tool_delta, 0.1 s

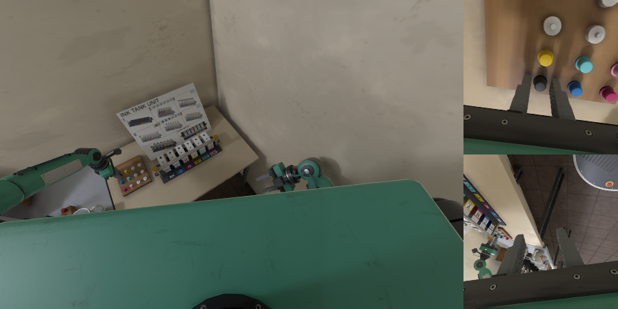R 132 640 212, -67 74 -3, 49 41 -77, 44. L -620 796 319, 0 100 -1, 56 -1 -83, 26. Base. Head -6 61. Camera 825, 0 87 49, 100 0 0

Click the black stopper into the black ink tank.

L500500500500500500474 B500500500 E500500
